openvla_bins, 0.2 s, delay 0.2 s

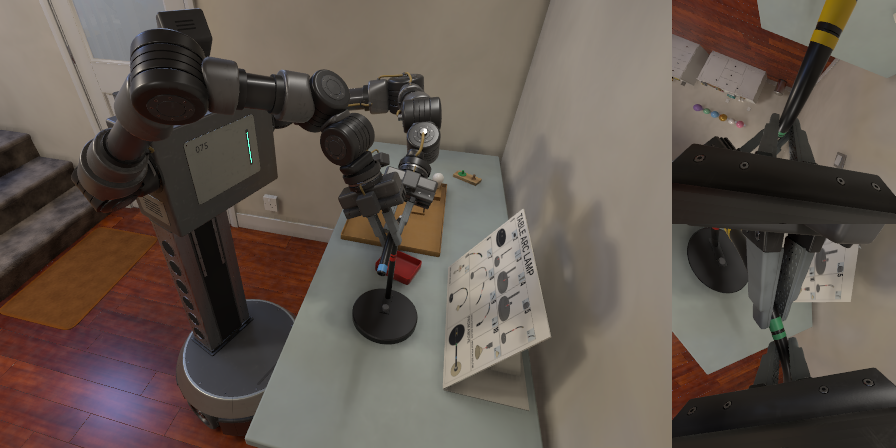R 105 30 726, 41 84 35, 87 -25 -42, 15. L 117 9 769, -36 88 -30, 93 33 -13, 15. Base. Camera 863, 0 -79 -62

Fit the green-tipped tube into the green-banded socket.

127 129 124 126 129 129 0 129 125 133 130 129 128 0 128 128 128
